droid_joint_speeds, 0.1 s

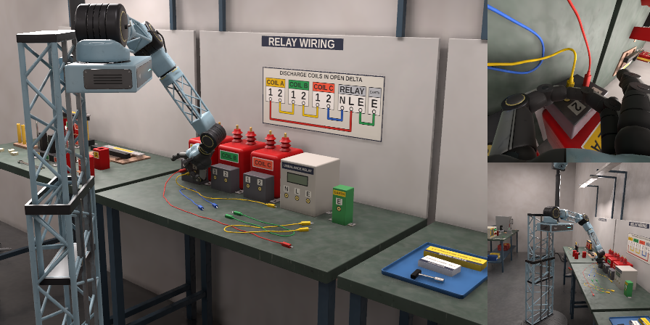R joints -87 94 -34 85 -51 -68 20, 261 701 64, -39 59 -71, -53 48 69, 0, tips 0 -14 156, 30 95 176, 0 3 157, -30 94 176. Torso joints 931. Base. Camera 459 -1898 763, 1 97 -24, 100 -1 0

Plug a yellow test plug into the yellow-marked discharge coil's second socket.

[0.00, 0.00, 0.00, 0.00, 0.00, 0.00, 0.00, 1.00, 0.000, 0.000, 0.000, 0.000, 0.000, 0.000, 0.000, -0.001, 0.011, 0.000, 0.000, 0.000, 0.000, 0.003, 0.000, -0.01]
